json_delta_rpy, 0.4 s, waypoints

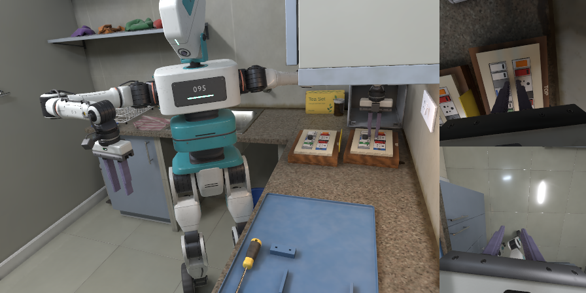R 420 -301 174, 0 0 -100, -61 -79 0, 46. L 79 773 66, 0 -1 -100, 56 83 -1, 19. Base. Camera 1340 -58 666, -92 8 -39, 14 98 -11

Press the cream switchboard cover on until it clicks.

{"left": {"position": {"x": 0.0, "y": 0.0, "z": 9.7}, "grip": 0.43}}
